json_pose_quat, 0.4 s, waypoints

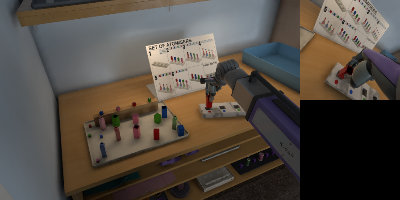R 642 -305 893, 0 0 -100, 77 -64 0, 19, tips 14 31 122, 23 64 123, 6 65 122, -8 29 64, -17 31 56. Base. Camera 195 430 1466, 63 -52 -57, -66 -75 -5
{"arm": {"position": [0.642, -0.305, 0.893], "rotation": [0.002, -0.906, -0.423, -0.001], "gripper": 0.019, "thumb": [0.014, 0.031, 0.122], "index": [0.023, 0.064, 0.123], "middle": [0.006, 0.065, 0.122], "ring": [-0.008, 0.029, 0.064], "little": [-0.017, 0.031, 0.056]}, "base": [0.000, 0.000, 0.000]}

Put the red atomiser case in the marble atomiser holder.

{"arm": {"position": [0.642, -0.305, 0.886], "rotation": [-0.011, -0.910, -0.415, -0.006], "gripper": 0.004, "thumb": [0.017, 0.053, 0.113], "index": [0.022, 0.053, 0.120], "middle": [0.005, 0.053, 0.119], "ring": [-0.008, 0.029, 0.063], "little": [-0.017, 0.031, 0.058]}}
